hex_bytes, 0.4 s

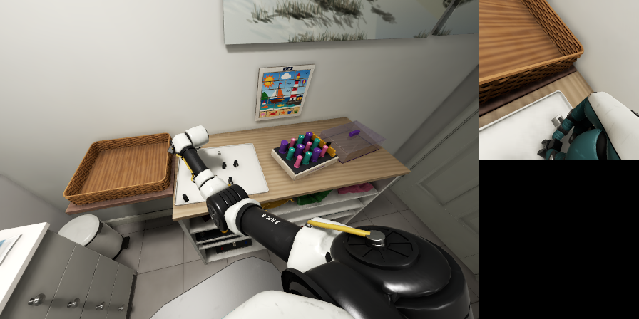R -232 599 573, 0 100 0, -61 0 79, 3, tips 15 34 124, 16 60 125, 7 43 74, -10 40 66, -21 39 60. Base. Head -29 46. Camera 641, 0 73 69, 100 -1 0

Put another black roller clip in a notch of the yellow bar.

7FB8037C5800800800FFF8088767D981479F7DE8018027C48018017CC8157FF7DB800800800800800
